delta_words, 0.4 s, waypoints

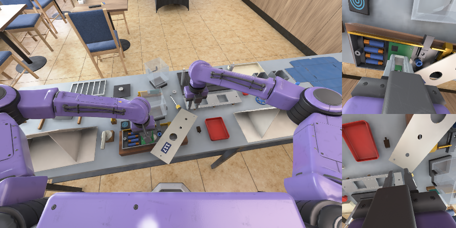R 107 539 395, 0 100 0, -98 0 -19, 28. L -118 601 270, 0 100 0, 98 0 19, 23. Base. Head 0 57. Camera 682, 0 84 54, 100 0 0

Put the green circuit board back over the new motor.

R down 9 away 7 tipaway 2 cw 11 L down 1 open 12 B500500500 E500500
